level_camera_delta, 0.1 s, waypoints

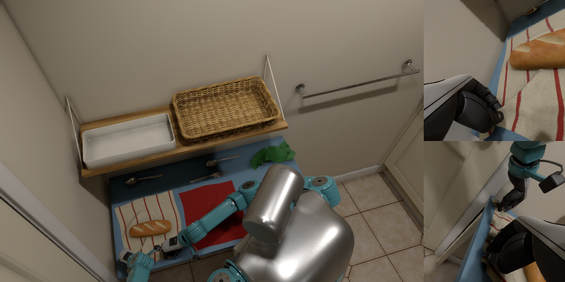R -215 1373 458, -5 100 0, -100 -5 -3, 0, tips 15 44 121, 21 54 123, 4 54 123. L -381 1372 424, -1 100 1, 88 2 -48, 0, tips 16 -43 122, 21 -57 124, 4 -56 124. Base. Camera 1386, -3 79 61, 100 3 0

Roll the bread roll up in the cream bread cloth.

R498504502500500500501t504527485i499481491m501494497 L502506498500500500500t503472484i499521490m501511495 B500500500
